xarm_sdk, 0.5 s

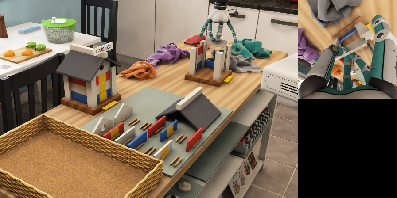R 683 -235 180, 1 3 -100, -32 95 2, 4, tips 0 -10 146, 89 -29 145, 6 8 146, -6 8 146, -89 -29 145. Base. Camera -343 1144 696, 66 -60 -45, -67 -74 1
arm.set_servo_cartesian([682.9, -235.4, 180.1, 178.8, 1.2, -161.1])
arm.set_gripper_position(20)
arm.move_thumb(0.0, -10.0, 145.7)
arm.move_index(88.8, -29.0, 145.2)
arm.move_middle(5.5, 8.1, 145.8)
arm.move_ring(-6.3, 7.5, 146.0)
arm.move_little(-89.0, -28.9, 144.9)
base.move(0.0, 0.0, 0.0)

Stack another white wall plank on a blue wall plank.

arm.set_servo_cartesian([683.1, -236.4, 120.5, 170.4, 1.6, -162.2])
arm.set_gripper_position(0)
arm.move_thumb(0.0, -1.7, 141.2)
arm.move_index(89.4, -29.1, 145.1)
arm.move_middle(2.8, 3.4, 143.1)
arm.move_ring(-3.6, -3.4, 140.1)
arm.move_little(-88.7, -28.8, 145.1)
base.move(0.0, 0.1, 0.0)
